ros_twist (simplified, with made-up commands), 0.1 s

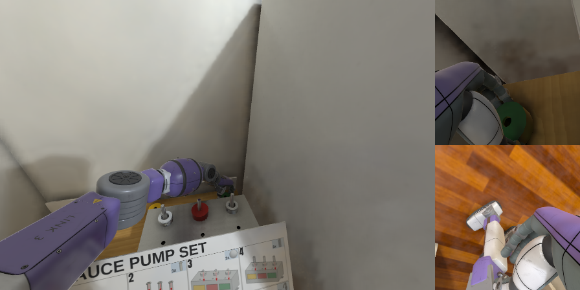R -29 -214 471, 75 43 -50, -60 12 -79, 30, tips 15 25 124, 21 69 125, 4 69 126, -12 70 122. L 687 80 797, 0 0 -100, -80 61 0, 49, tips 15 -13 125, 24 -77 125, 6 -77 125, -10 -40 63. Base. Camera 180 18 1331, 88 17 -45, 20 -98 0

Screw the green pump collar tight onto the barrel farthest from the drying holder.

right_twist: {linear: {x: 0.000, y: 0.000, z: 0.000}, angular: {x: 0.00, y: 0.00, z: 0.00}}
right_gripper: {position: 0.030}
right_thumb: {thumb_x: 0.000, thumb_y: 0.000, thumb_z: 0.000}
right_index: {index_x: 0.000, index_y: 0.000, index_z: 0.000}
right_middle: {middle_x: 0.000, middle_y: 0.000, middle_z: 0.000}
right_ring: {ring_x: 0.000, ring_y: 0.000, ring_z: 0.000}
left_twist: {linear: {x: 0.000, y: 0.000, z: 0.040}, angular: {x: 0.00, y: 0.00, z: 0.00}}
left_gripper: {position: 0.034}
left_thumb: {thumb_x: 0.000, thumb_y: 0.000, thumb_z: 0.000}
left_index: {index_x: 0.000, index_y: 0.000, index_z: 0.000}
left_middle: {middle_x: 0.000, middle_y: 0.000, middle_z: 0.000}
left_ring: {ring_x: 0.000, ring_y: 0.000, ring_z: 0.000}
cmd_vel: {linear: {x: 0.000, y: 0.000}, angular: {z: 0.00}}
